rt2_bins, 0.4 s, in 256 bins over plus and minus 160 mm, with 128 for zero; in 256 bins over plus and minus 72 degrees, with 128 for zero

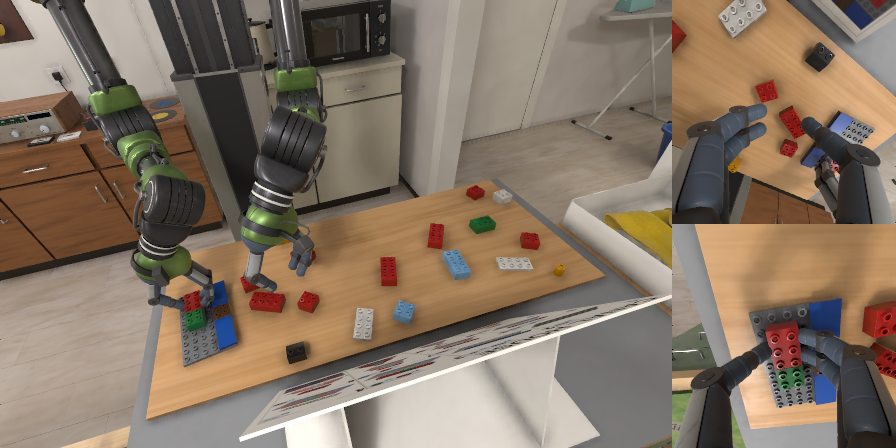R 504 -48 35, -1 7 -100, -21 98 7, 25, tips 0 -20 142, 12 21 145, -12 23 146. L 551 152 121, 0 0 -100, 60 -80 0, 37, tips 0 28 145, 12 -26 146, -12 -26 146. Camera 941 231 547, -76 4 -64, 13 99 -9

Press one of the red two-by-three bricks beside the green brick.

0 129 128 140 128 128 128 203 128 105 138 128 147 135 128 149 135 88 135 120 129 129 138 171 128 130 128 128 126 128 128 126 128
